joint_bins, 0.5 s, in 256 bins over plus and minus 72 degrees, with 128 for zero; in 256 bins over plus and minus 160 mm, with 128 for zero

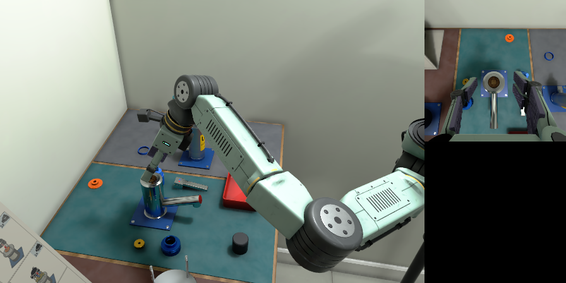R joints -65 99 72 97 -81 -86 135, 820 168 992, 46 10 -88, 22 -98 0, 71. Torso joints 618. Camera 414 727 1583, 32 -73 -61, -92 -40 0

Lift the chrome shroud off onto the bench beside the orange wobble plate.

127 122 133 132 135 131 126 151 128
